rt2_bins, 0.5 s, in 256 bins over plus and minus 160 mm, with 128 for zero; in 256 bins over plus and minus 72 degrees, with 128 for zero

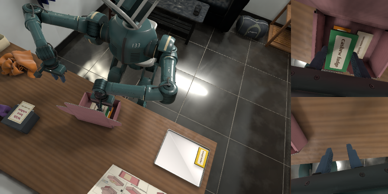R 380 -287 143, 0 -1 -100, 2 -100 1, 34. L 430 7 107, 0 -1 -100, 10 -99 1, 55. Base. Camera 770 269 974, -49 -7 -87, -33 94 11

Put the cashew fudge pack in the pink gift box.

0 128 128 128 128 128 128 176 127 128 73 128 128 128 146 128 128 128
